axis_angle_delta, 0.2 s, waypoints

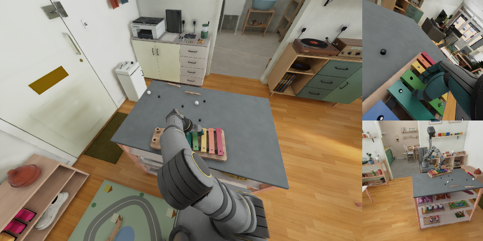R 396 185 68, 10 3 -99, 26 -97 0, 24, tips 13 20 104, 18 56 105, 3 56 105. Base. Head 15 52. Camera 29 162 663, 58 17 -79, 26 -97 -1

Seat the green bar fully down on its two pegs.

position: 0.1 -0.6 0.1; rotation: 0.14 -0.11 -0.98 5.1; gripper: 0.9; thumb: 0.1 1.0 -0.3; index: 0.0 -0.7 -0.2; middle: 0.0 -0.4 -0.1
base: 0.0 0.0 0.0
head: -0.1 0.0
